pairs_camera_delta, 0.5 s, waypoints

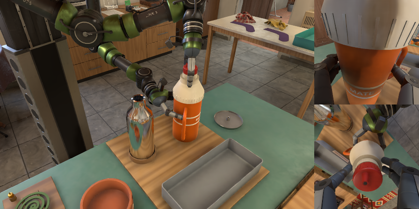R 112 -97 769, 1 81 59, 9 -59 80, 66, tips 0 -41 145, 12 42 147, -12 41 147. L 110 16 853, 88 40 -24, -44 54 -72, 96, tips 0 55 145, 12 -58 146, -12 -58 146. Base. Camera 1520, -1 -81 -59

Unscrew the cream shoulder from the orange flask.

R: position x=+0 y=+0 z=+0 rotation rx=-0.2 ry=-5.3 rz=-3.6 grip=-23 thumb thumb_x=+0 thumb_y=+17 thumb_z=-3 index index_x=+0 index_y=-13 index_z=-2 middle middle_x=+0 middle_y=-13 middle_z=-1 | L: position x=+0 y=-1 z=+1 rotation rx=+0.0 ry=+3.9 rz=+2.9 grip=-15 thumb thumb_x=+0 thumb_y=-27 thumb_z=-2 index index_x=+0 index_y=+24 index_z=+0 middle middle_x=+0 middle_y=+24 middle_z=+0 | base forward=+0 left=+0 turn_left=+0.0
